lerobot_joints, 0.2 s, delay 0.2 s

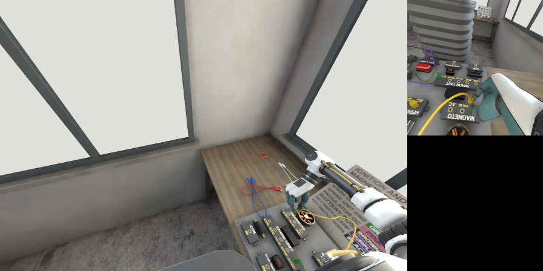R joints -6 66 81 106 -102 -77, 230 -491 107, -45 9 -89, 19 98 0, 1, tips 15 35 124, 16 56 125, 7 45 63, -10 43 56, -22 42 51. Torso joints 443. Base. Camera 84 -42 739, 75 -19 -63, -25 -97 -1
{"j1.pos": -5.9, "j2.pos": 66.2, "j3.pos": 81.3, "j4.pos": 106.1, "j5.pos": -101.9, "j6.pos": -76.8, "grip.pos": 1, "thumb_x.pos": 15.0, "thumb_y.pos": 34.9, "thumb_z.pos": 123.9, "index_x.pos": 16.0, "index_y.pos": 56.2, "index_z.pos": 125.2, "middle_x.pos": 6.8, "middle_y.pos": 45.2, "middle_z.pos": 63.1, "ring_x.pos": -10.0, "ring_y.pos": 43.1, "ring_z.pos": 55.5, "little_x.pos": -21.8, "little_y.pos": 41.7, "little_z.pos": 51.0, "t1.pos": 443.3, "forward.pos": 0.0, "left.pos": 0.0, "turn_left.pos": 0.0}

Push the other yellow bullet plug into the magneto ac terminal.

{"j1.pos": -11.2, "j2.pos": 65.7, "j3.pos": 76.8, "j4.pos": 108.1, "j5.pos": -103.7, "j6.pos": -75.7, "grip.pos": 0, "thumb_x.pos": 17.1, "thumb_y.pos": 52.5, "thumb_z.pos": 117.8, "index_x.pos": 19.1, "index_y.pos": 39.0, "index_z.pos": 118.2, "middle_x.pos": 6.7, "middle_y.pos": 45.2, "middle_z.pos": 63.1, "ring_x.pos": -10.2, "ring_y.pos": 43.4, "ring_z.pos": 55.3, "little_x.pos": -21.3, "little_y.pos": 41.1, "little_z.pos": 51.9, "t1.pos": 443.3, "forward.pos": -0.1, "left.pos": -0.2, "turn_left.pos": 0.0}
